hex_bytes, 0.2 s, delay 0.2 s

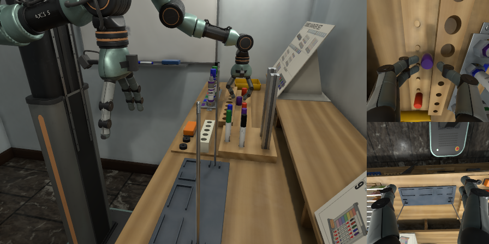R -137 203 492, 0 100 0, 22 0 97, 126, tips 0 -75 146, 12 74 147, -12 74 147. L 249 349 1067, 0 100 0, -97 0 23, 35, tips 0 27 145, 12 -26 146, -12 -25 146. Base. Camera 1201, -1 41 91, 100 2 0

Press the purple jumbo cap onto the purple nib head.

800800800800800800000800800800800800800800800800800800800800800800CF08007E280080081680080081B800800800800
